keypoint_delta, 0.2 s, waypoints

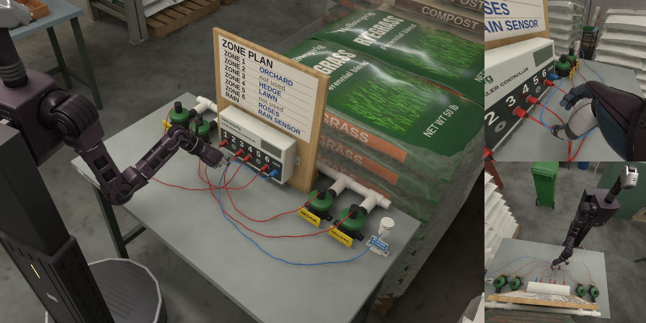R -77 1063 1109, 30 81 50, 80 7 -60, 35, tips 13 14 105, 20 62 105, 6 63 105, -8 34 56, -18 33 50. Base. Camera 1232, 0 70 72, 100 0 0

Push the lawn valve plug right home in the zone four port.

R546509528506504490496503492t500503500i500499500m500497500l500500500 B500500500
